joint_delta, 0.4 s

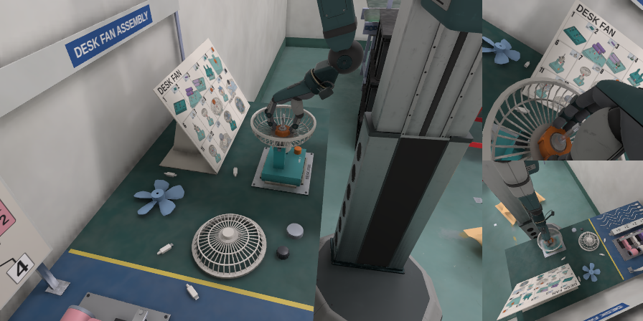R joints 98 71 129 -60 12, 25 -378 153, 11 -9 -99, -31 -95 5, 33, tips 7 23 123, 22 69 125, 4 73 125. Torso joints 939. Base. Camera 728 -350 608, -76 -16 -63, -17 98 -4

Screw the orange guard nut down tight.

R500500500500500485t516521496i499491498m500489497 B500500500
